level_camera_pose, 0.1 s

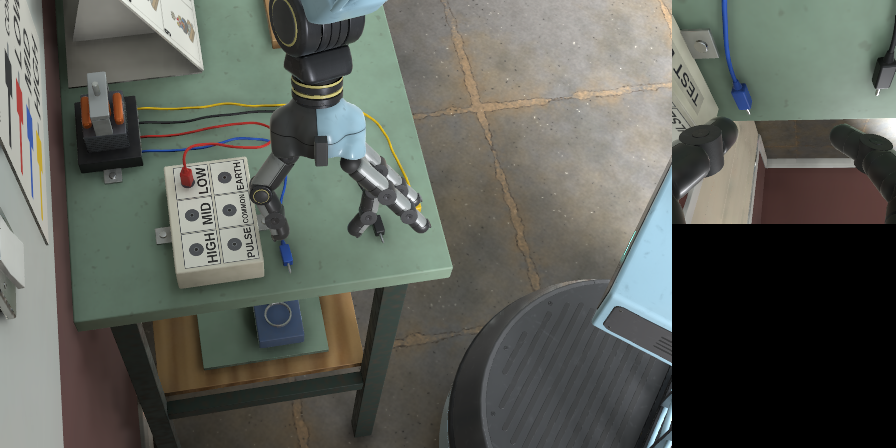R 24 1079 609, 4 89 -45, 100 0 8, 72, tips 0 -49 176, 30 124 158, 0 47 178, -30 125 157. Camera 1142, 4 87 49, 100 -4 0
R506770402504589455600500508072t500500500i500500500m500500500r500500500

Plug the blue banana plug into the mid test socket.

R506775400504589455600499508072i500502499m500501500
